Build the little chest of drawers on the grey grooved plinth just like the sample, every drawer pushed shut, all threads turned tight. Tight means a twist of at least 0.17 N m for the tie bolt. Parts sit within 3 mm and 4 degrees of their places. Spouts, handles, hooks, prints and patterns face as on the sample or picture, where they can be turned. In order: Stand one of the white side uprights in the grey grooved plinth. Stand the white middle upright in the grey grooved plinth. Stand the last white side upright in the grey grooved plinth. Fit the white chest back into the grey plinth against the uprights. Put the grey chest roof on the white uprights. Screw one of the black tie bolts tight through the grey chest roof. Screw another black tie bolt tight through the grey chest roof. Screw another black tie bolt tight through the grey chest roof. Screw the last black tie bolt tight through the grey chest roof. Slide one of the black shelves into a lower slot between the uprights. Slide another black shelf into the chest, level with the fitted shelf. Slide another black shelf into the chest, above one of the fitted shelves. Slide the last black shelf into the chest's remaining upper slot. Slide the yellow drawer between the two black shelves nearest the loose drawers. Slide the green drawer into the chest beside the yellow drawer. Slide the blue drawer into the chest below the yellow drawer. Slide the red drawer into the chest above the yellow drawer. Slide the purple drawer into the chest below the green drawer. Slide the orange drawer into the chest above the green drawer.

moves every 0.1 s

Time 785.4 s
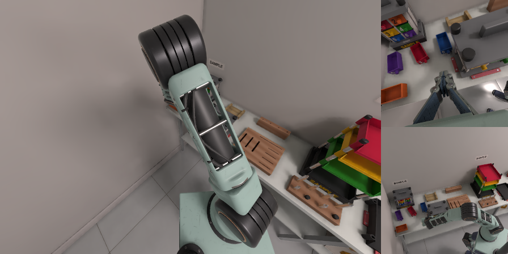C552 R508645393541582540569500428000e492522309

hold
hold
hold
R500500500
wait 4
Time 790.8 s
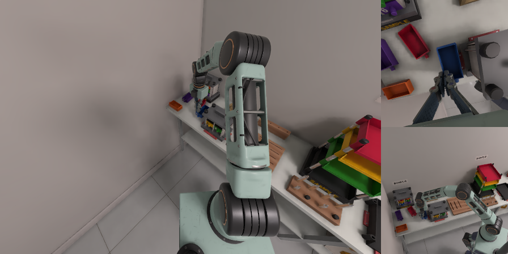C552 R509645403500600500573500431001e530530330

R472498459
R473500457
R476502455
R483504455
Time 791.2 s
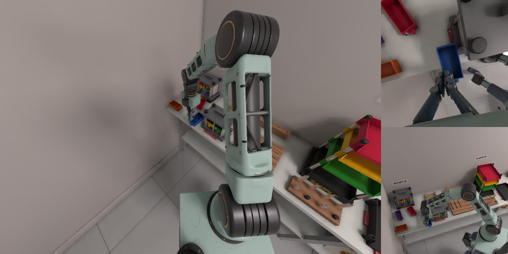C552 R498645384500600500573500431001e525520321

R491506456
R504508459500501500500
R514510463
R521509471e505491488
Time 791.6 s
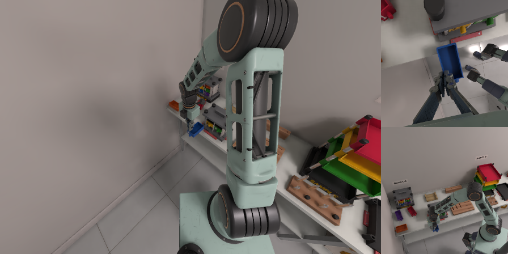C552 R498649366500600501572500431001e525513313

R523508481e507494492
R520505492499500500500e507498498
R515502501
R507501503
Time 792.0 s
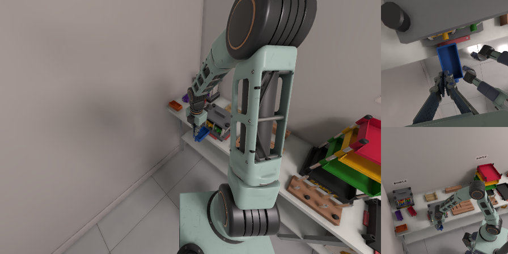C552 R506651362500600500572500431001e527512311

hold
hold
hold
hold
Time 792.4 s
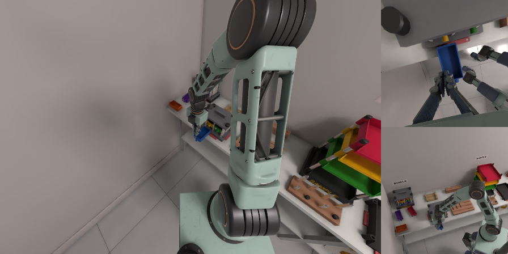C552 R507651362500600500572500431001e528512311

R502500504
R504501507501499500500
R505501509
R506501509
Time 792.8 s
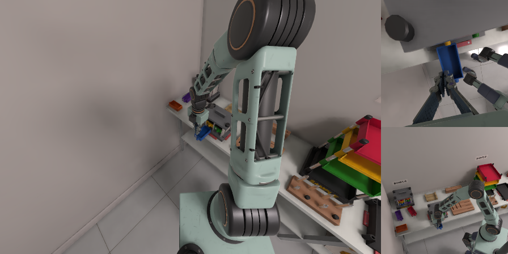C552 R508651364500600501573501431001e528513312

R507501508
R508501508
R510500510501500499500
R512500513
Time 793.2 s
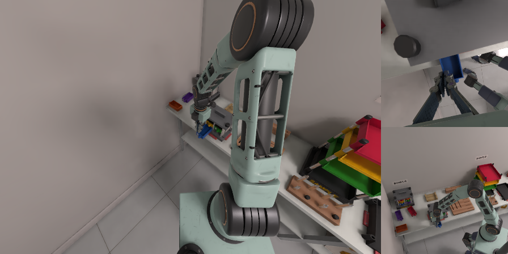C552 R512652368500600501573501431001e530514314

R513500513
R512500512
R509500509
R506500507
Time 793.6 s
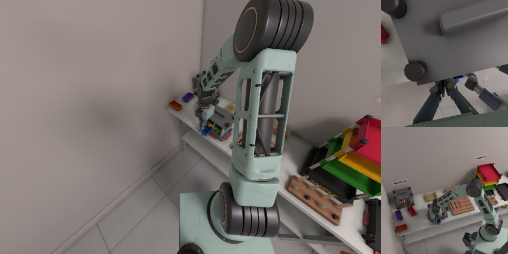C552 R516652374501600502573501431001e532516316

R504500503
hold
hold
hold
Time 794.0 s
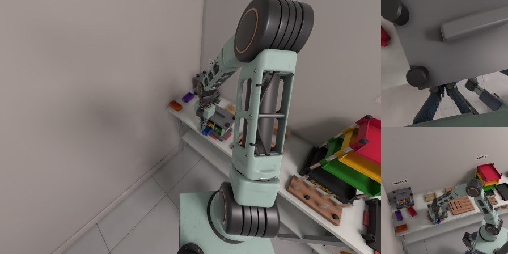C552 R517652374501600502573501431001e533516317

R499500500500500500518
hold
hold
hold
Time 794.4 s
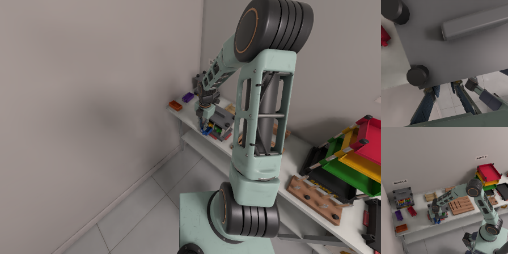C552 R517652374501600502573501431024e533516317

hold
hold
R500495500
R500487499
R498484491504500496500
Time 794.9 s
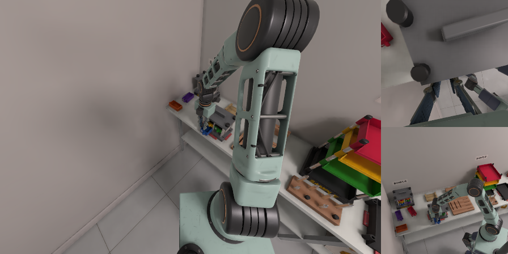C552 R517648374501600502573501431024e533515315

R496490479511501489500
R494496472515501485500
R494500472515501485500e457487469
R495505477513500487500e463495479
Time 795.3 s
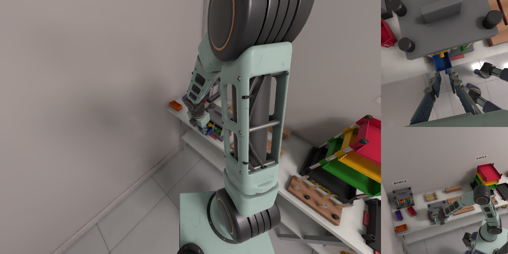C552 R515647363521595522572500431024e518508302

R499515490508500493500
R506522503503501497500
R516516515
R520505520500500500500
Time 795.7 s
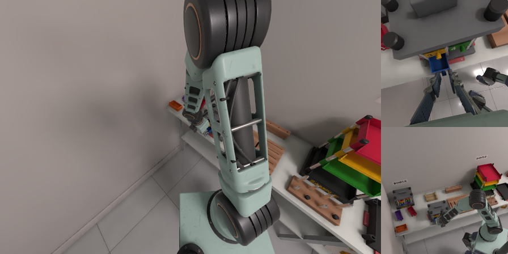C552 R519654365526593527572500430024e510511305

R520500520
R518500518
R513499513
R508499508
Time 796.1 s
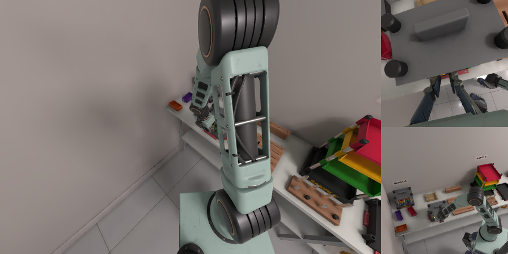C552 R526654371525593527572500430024e515512309

hold
hold
R496498496
R491497491
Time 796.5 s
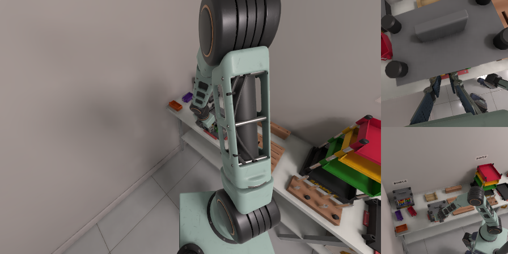C552 R525653370525593527572500431024e515512309

R486495487
R484495488
R479496498
R475498511501499499500
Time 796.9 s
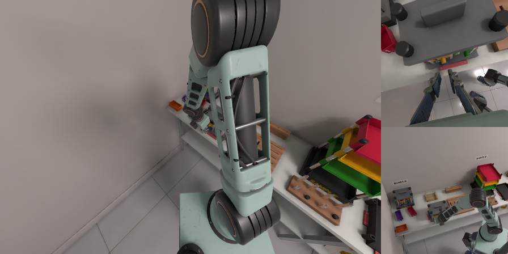C552 R517651368525593527572501431024e512511305

R473500526503497497500
R473500536504495496500
R477500544506493495500
R484499548508491494500
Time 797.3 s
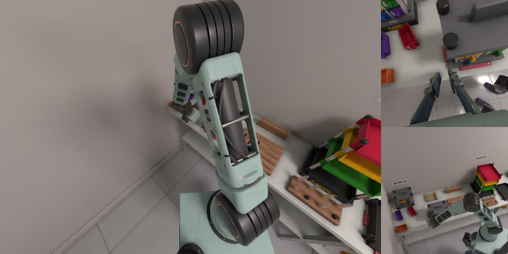C552 R507652384529589536578500437024e505516311

R492498550509490493500
R499497550509490493500
R506495550510490494500
R510494550510490495500
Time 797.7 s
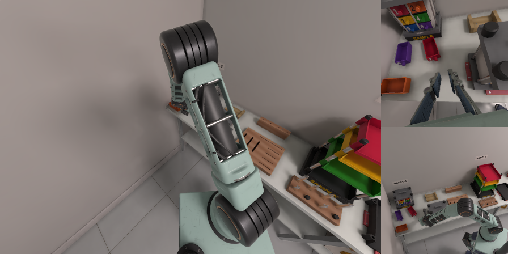C552 R507651406531580551586499449024e498524316

R512494544508492496500
R512495537506494497500e490513507
R510496526505496498500e491510504
R507497515503497499500e494506502
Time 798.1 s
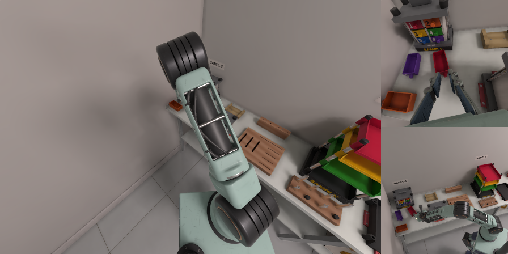C552 R511649419530575559590500455024e495530320

R504498507e497503501
Re498501500
hold
hold
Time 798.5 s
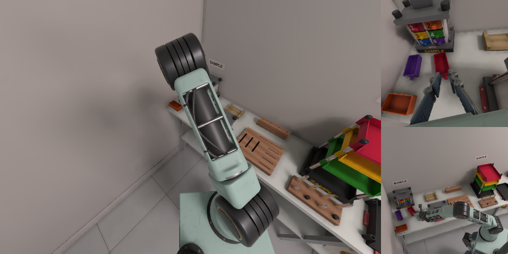C552 R512649421529575560590500456024e494530320

hold
hold
R499507499
R497514498
R497520498500501500500
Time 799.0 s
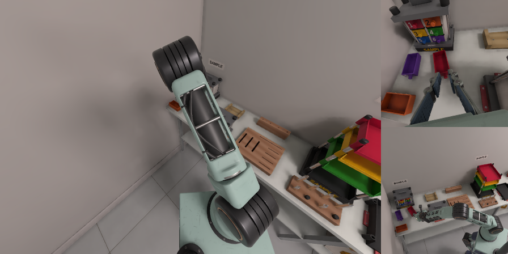C552 R511652420529575560590500456024e492533321

R498521499
R499518501
R500512502
R501506502
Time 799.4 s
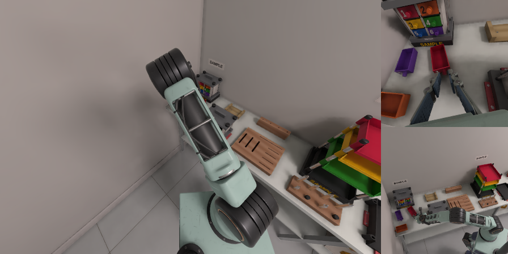C552 R511659420530575559589500455024e487539323

hold
hold
hold
R500500500500500500476
hold
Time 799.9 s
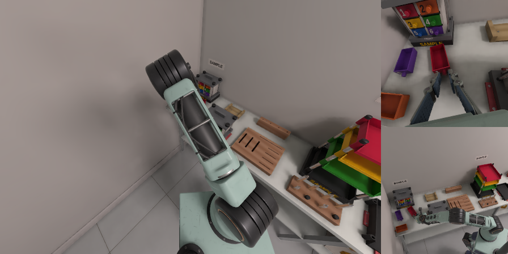C552 R511660420530575559589500455021e487539323

hold
hold
hold
hold
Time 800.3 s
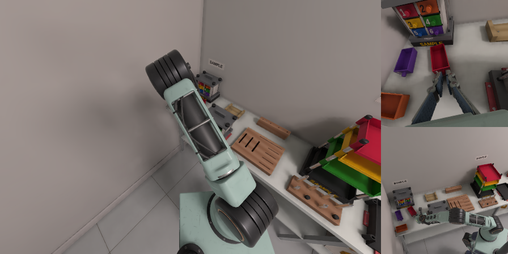C552 R511660420530575559589500455011e486539323

hold
hold
R500497499
R500491498
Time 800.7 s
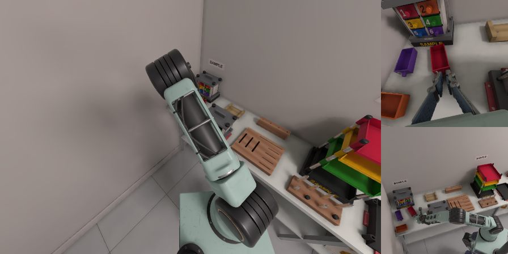C552 R511659420530575559589500455011e487539323

R497487491
R493487480500501500500
R488488468500502500500
R485488459500503500500
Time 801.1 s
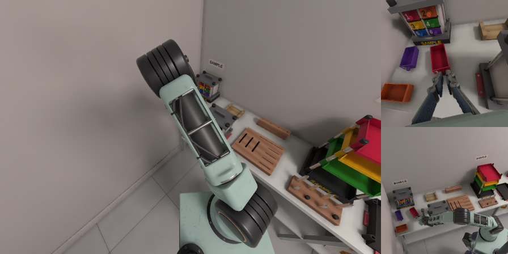C552 R508653410530575559589501454011e486532316

R483488454
R483489451500502499500
R483491451500503500500
R483492451499504500500
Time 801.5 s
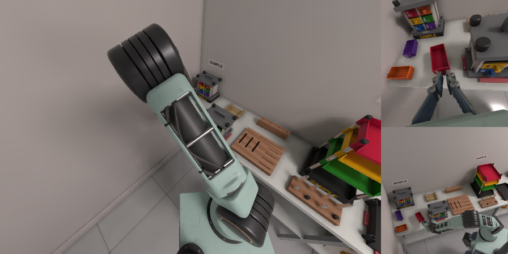C552 R500648389532575558587501451011e482523302

R485492451499504500500
R487493449499504500500
R490492449500506500500
R494491449500507500500
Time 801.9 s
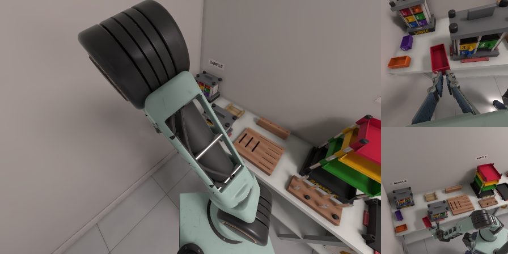C552 R495645368536575556584501445011e484516290

R502489451500508499500
R510488454499510499500
R516489464499511500500
R519490477499510500500
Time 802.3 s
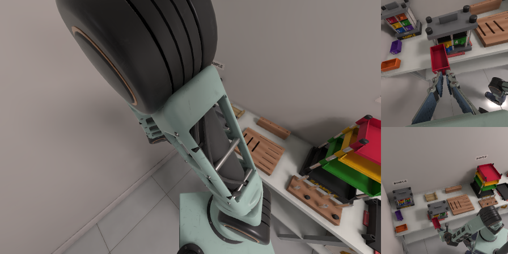C552 R500639350544574551575501434011e490509282

R518493489500507499500
R515497499500504499500
R510499503
hold
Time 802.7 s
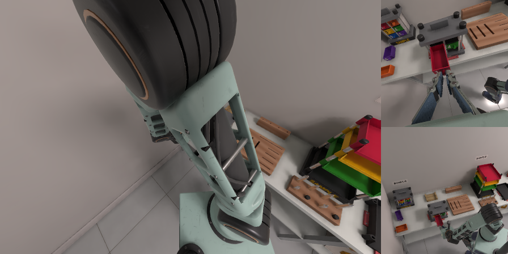C552 R505638349547574548572500431011e493508281

hold
R500500500
hold
hold
R503500504
